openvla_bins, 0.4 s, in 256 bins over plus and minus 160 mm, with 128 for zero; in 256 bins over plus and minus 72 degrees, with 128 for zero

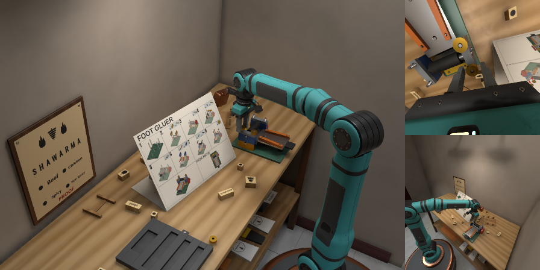R 168 -34 1771, -2 81 58, -65 44 -63, 36. Base. Camera 1110, 2 -81 -58

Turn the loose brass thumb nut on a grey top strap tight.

127 129 128 128 128 128 33 128 128 128
